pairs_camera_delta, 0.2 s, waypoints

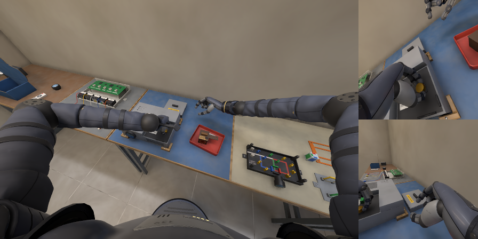R 112 -55 691, -71 46 53, -37 -89 27, 16, tips 15 25 125, 15 69 126, 7 43 74, -10 40 66, -21 39 60. L -79 61 666, -1 64 77, -20 75 -63, 17, tips 16 -29 124, 23 -62 125, 6 -61 124, -10 -40 59, -21 -40 53. Base. Head 4 50. Camera 631, 0 -64 -77

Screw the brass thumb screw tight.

R: position x=+0 y=+0 z=+1 rotation rx=-0.2 ry=+0.0 rz=+0.3 grip=+1 thumb thumb_x=-1 thumb_y=-1 thumb_z=+0 index index_x=+0 index_y=+0 index_z=+0 middle middle_x=+0 middle_y=+0 middle_z=+0 ring ring_x=+0 ring_y=+0 ring_z=+0 little little_x=+0 little_y=+0 little_z=+0 | L: position x=+0 y=+0 z=+1 rotation rx=-0.5 ry=+16.0 rz=+18.8 grip=-15 thumb thumb_x=+0 thumb_y=-13 thumb_z=-4 index index_x=-1 index_y=+6 index_z=-2 middle middle_x=+0 middle_y=+5 middle_z=-2 ring ring_x=+0 ring_y=-1 ring_z=-2 little little_x=+0 little_y=+0 little_z=-1 | base forward=+0 left=+0 turn_left=+0.0
